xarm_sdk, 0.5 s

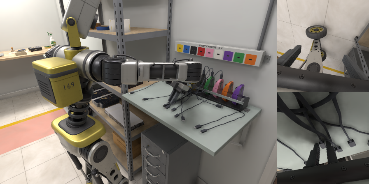R 441 -251 935, -44 25 -87, -50 -87 1, 18. L 145 336 523, -23 -31 -92, 96 -24 -16, 110. Base. Camera -333 -665 1408, 68 59 -43, 64 -77 -3
right.set_servo_cartesian([440.9, -251.2, 935.5, 179.6, 30.0, -30.2])
right.set_gripper_position(138)
left.set_servo_cartesian([144.8, 335.9, 523.0, -170.4, 20.7, 79.4])
left.set_gripper_position(850)
base.move(0.0, 0.0, 0.0)

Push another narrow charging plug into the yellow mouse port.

right.set_servo_cartesian([440.0, -250.8, 933.4, 179.7, 30.0, -30.1])
right.set_gripper_position(0)
left.set_servo_cartesian([144.7, 335.8, 523.0, -170.4, 20.7, 79.4])
base.move(-0.2, 0.0, 0.0)
